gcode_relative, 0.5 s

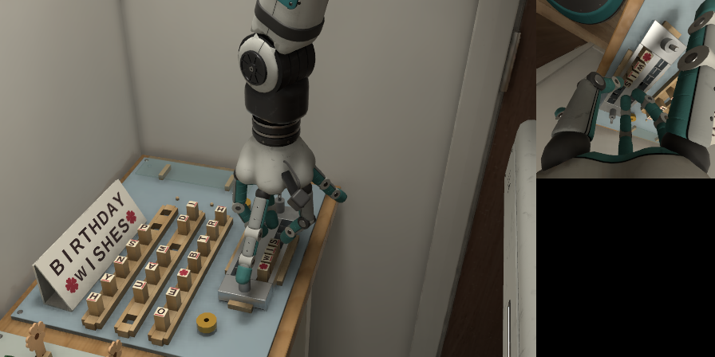R 427 -184 62, 0 0 -100, 93 -36 0, 20, tips 0 -18 147, 110 -35 132, 11 14 147, -10 14 146, -107 -35 134. Base. Camera 234 445 597, 25 -78 -57, -95 -31 0

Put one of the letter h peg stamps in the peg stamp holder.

G91 G1 X58.1 Y-24.4 Z19.1 A-0.1 B-0.1 C-21.4 S21.0
M100 (index) 0.9 -0.2 -1.2
